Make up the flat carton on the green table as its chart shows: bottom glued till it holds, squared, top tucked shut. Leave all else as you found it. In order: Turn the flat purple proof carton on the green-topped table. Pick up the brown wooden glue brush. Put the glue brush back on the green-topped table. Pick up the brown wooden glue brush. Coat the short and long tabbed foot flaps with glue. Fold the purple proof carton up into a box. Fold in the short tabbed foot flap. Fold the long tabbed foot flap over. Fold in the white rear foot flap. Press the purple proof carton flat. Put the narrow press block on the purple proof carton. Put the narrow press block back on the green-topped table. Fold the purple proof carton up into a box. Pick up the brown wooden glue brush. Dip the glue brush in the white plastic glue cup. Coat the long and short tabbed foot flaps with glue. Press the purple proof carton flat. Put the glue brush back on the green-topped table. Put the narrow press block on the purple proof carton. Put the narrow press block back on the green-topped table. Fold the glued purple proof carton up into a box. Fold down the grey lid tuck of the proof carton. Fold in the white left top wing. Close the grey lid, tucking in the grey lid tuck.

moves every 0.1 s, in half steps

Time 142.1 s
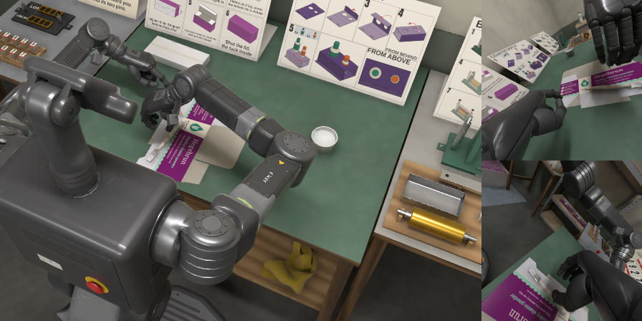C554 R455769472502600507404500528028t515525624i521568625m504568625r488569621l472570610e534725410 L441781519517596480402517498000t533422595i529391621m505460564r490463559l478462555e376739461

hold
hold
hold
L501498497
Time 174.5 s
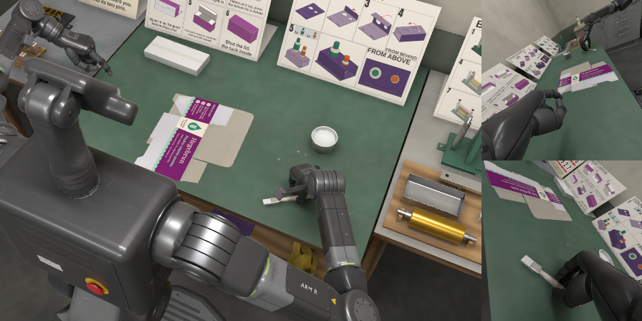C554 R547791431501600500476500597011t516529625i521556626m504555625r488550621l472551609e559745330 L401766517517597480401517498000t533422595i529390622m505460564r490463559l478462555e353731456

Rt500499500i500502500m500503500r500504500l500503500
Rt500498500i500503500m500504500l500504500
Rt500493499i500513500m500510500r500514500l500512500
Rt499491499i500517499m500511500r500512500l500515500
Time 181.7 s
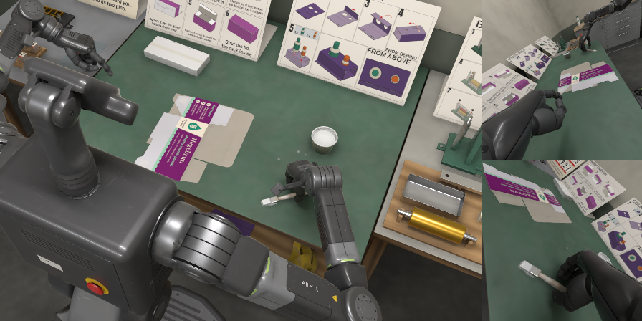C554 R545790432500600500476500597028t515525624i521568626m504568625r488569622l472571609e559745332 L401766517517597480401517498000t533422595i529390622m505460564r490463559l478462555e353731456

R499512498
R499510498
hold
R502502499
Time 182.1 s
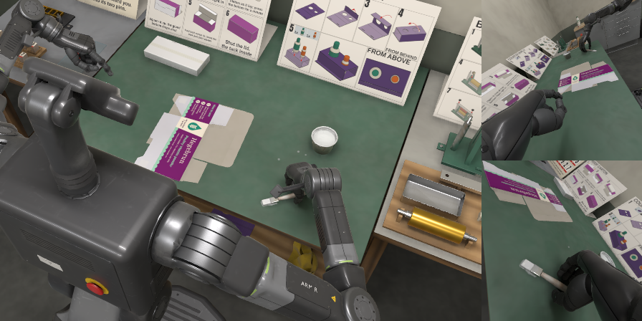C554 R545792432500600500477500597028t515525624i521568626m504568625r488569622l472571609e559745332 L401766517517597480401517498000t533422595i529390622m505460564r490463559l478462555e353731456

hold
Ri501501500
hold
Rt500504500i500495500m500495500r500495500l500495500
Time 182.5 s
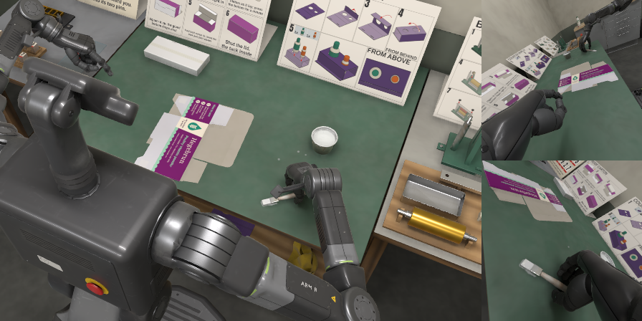C554 R545792432500600500477500597027t515526624i521568625m504568625r488569622l472571609e559745332 L401766517517597480401517498000t533422595i529390622m505460564r490463559l478462555e353731456

hold
Rt500504500i500494500m500495500r500494500l500495500
Rt500504500i500493499m500495500r500494500l500495500
Ri500493499m500495500r500494500l501495500
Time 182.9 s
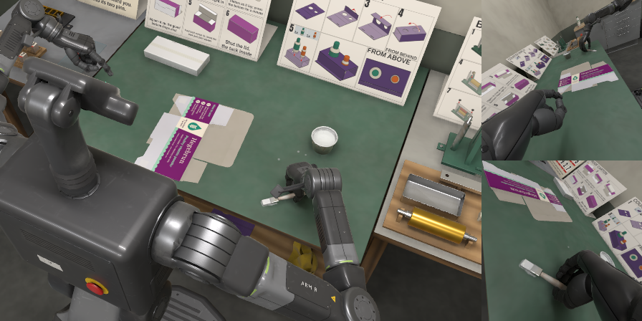C554 R545792432500600500477500597015t516531624i521561625m504561625r488561622l472564609e559745332 L401766517517597480401517498000t533422595i529390622m505460564r490463559l478462555e353731456

Rt499504500i500494500m500495500r500494500l501495500
Rt499504500i500496500m500495500r500494500l500495500
Rt500499500i500501500m500495500r500494500l500495500
Rt500503499i500498499m500499499l500494500
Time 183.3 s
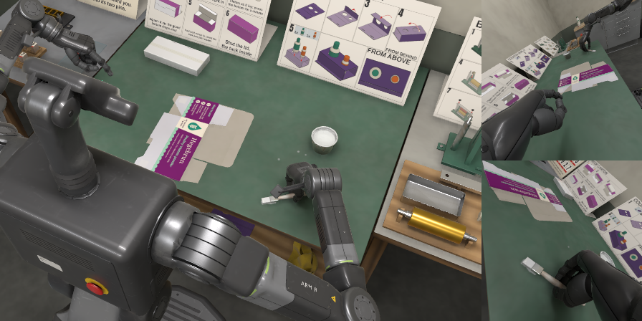C554 R545791432500600500477500597011t516531625i521558626m504556626r488554622l472557609e559745332 L401766517517597480401517498000t533422595i529390622m505460564r490463559l478462555e353731456

Rt500509497i500495498r500498500
Rt501515496i499492498m500499499r500499499
Rt501515496i499492498m500498499r500497499
Ri499491497m500497499r500496498
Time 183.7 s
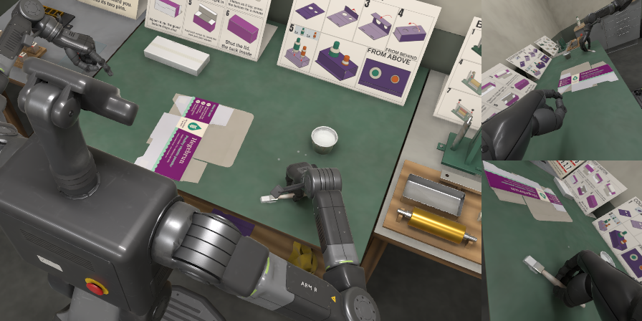C554 R545791432500600500476500597009t516533624i521557626m504556625r487553622l472554609e559745332 L401766517517597480401517498000t533422595i529390622m505460564r490463559l478462555e353731456

hold
hold
R500494500t500514495 L537506485
R500488500 L573516472e501520488
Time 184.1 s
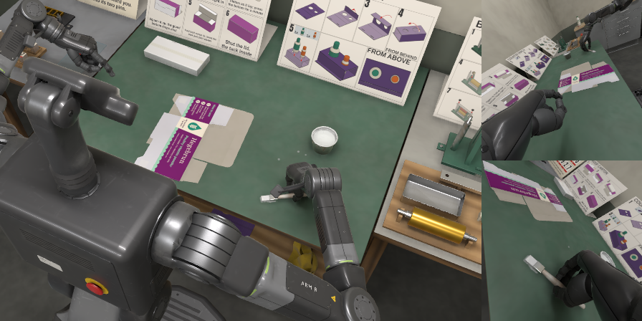C554 R545791432500600500476500597009t516533624i521557626m504556625r487552621l472554609e559745332 L405766516517597480401517498000t533422595i529390622m505460564r490463559l478462555e353731456

R502482499 L600522459500500500500
R502476499 L598520460500498500500
R501458497 L600520459
R500438500 L599524462
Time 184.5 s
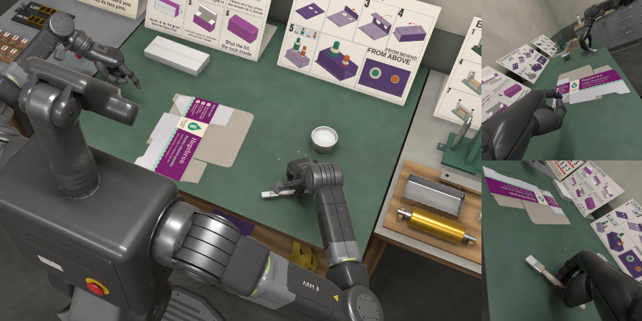C554 R545785432500600500477500597009t516533624i521558626m504556625r487552621l472554609e560744332 L424771509516597480401516498000t533422595i529390622m505460564r490463559l478462555e356737454

R507422510504496494500 L594532464
R516418524507494488500 L584546467
R528430540511490477500 L560568476
R536446554515488471500 L533586485
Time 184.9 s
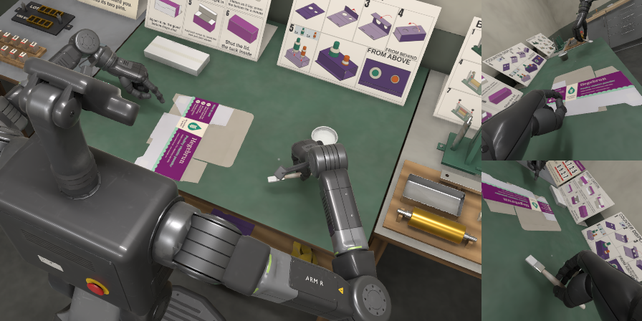C554 R549772437511599505472498596009t516533624i521558626m504556625r487552621l472554609e563740336 L438781503517597480401516498000t533422595i529390622m505460564r490463559l478462555e362743453

R537458560517486465500 L511584495
R536462558517486465500 L502566499
R536462556519484465500 L499548498
R535466554519484465500 L499532498
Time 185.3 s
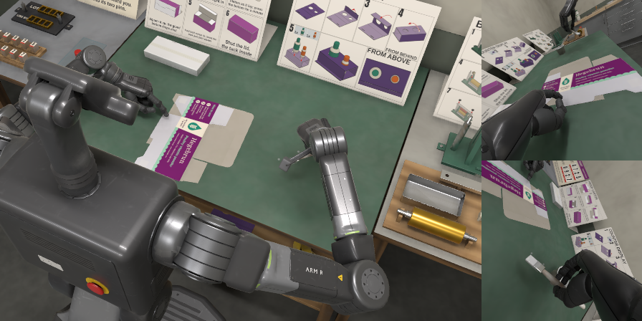C554 R557764449531593518462495592009t516533624i521558626m504556625r487552621l472554609e564740344 L439794503517596480401517498000t533422595i529390622m505460564r490463559l478462555e366748451

R532468553519484465500 L496520500
R532468553519486465500t499513496r501498500 L492514502
R531470552519486465500 L490510502
R528470551519486465500 L490508502
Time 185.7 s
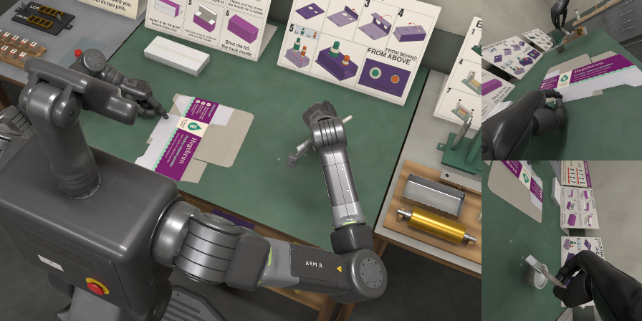C554 R564759460549581533452494587009t515533624i521557626m504556625r488552622l472554609e564740350 L438796503517596480402517498000t533422595i529388621m505460564r490463559l478462555e366749451

R525474548519484465500 Li500501500
R527472547519484465500
R526476545519484465500
R526478545519486465500 Li498505502
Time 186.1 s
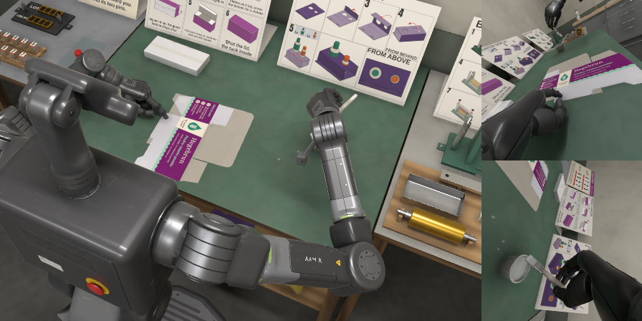C554 R570753470562563547442497581009t515533624i521557626m504556625r488552622l472554609e563739354 L438797504518596480402517498000t533422595i530386620m505460564r490463559l478462555e366749450

R522494541518486467500 Li498506502
R519508535516488473500
R512526521511492481500 Li497507503
R505542511
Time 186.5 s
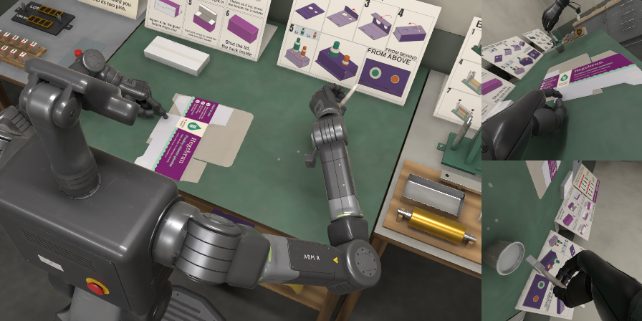C554 R574755476568548556436500577009t515533624i521557626m504556625r488552622l472554609e562741356 L438797504518596480402518498000t533422595i530388620m505460564r490463559l478462555e366749450

R501550502503498496500
R500550500 Li497507503
R499542498 Li498508503
R499534498
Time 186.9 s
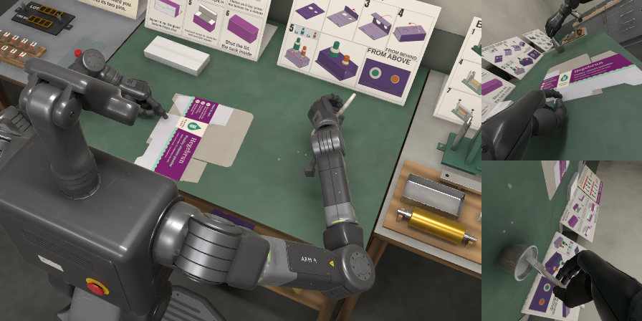C554 R574764477568547557436500577009t515533624i521557626m504556625r488552622l472554609e560745355 L438797503518596480402518498000t533422595i529388621m505460564r490463559l478462555e366749450

R497528499
R497526499 Li497508503
R500516500 Li497509503
R503506501
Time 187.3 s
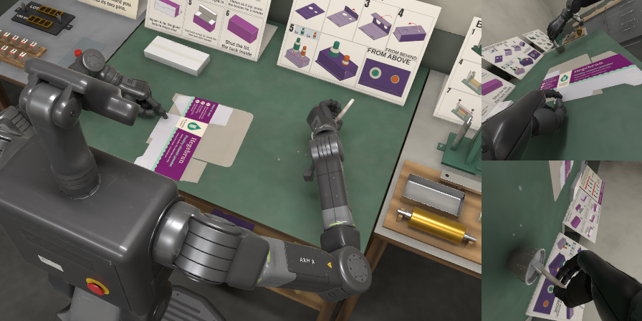C554 R574769477568547557436500577009t515533624i521557626m504556625r488552622l472554609e558747354 L438797503518596480402518498000t533422595i529389621m505460564r490463559l478462555e366749450

R504498503
R502494504
R500484500 Li498509502
R497474499
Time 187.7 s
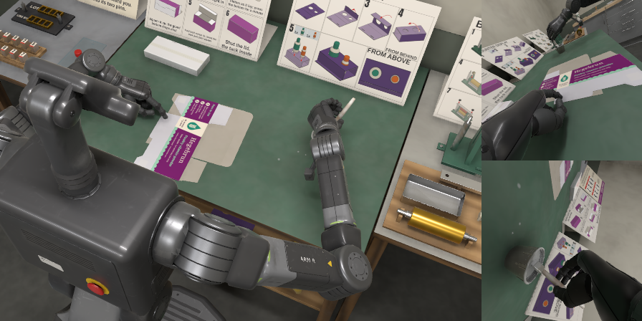C554 R574768477567547557436500577009t515533624i521557626m504556625r488552622l472554609e559746355 L438797504518596480402518498000t533422595i529390621m505460564r490463559l478462555e366749450

R496464497
R496464497 Li498509503
R496464497 Li498509503
R496468497
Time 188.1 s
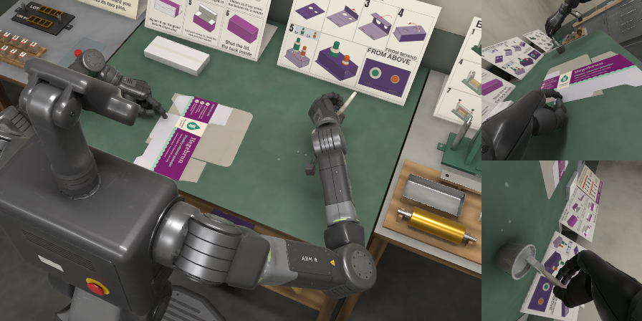C554 R574762477567547557436500577009t515533624i521557626m504556625r488552622l472554609e560744355 L438796504518596480402518498000t533422595i528391621m505460564r490463559l478462555e366749450

R496476497
Li498508503
Rt498513496m500499500r500498498
hold
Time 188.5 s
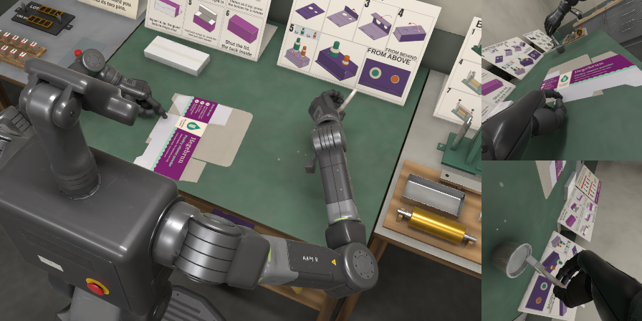C554 R574760477567547557436500577009t515533624i521557626m504556625r488552622l472554609e561743355 L438796504518596480402518498000t533422595i528391622m505460564r490463559l478462555e366749450

hold
R498494501 Li499507502
R498472501
R491450500499498498500
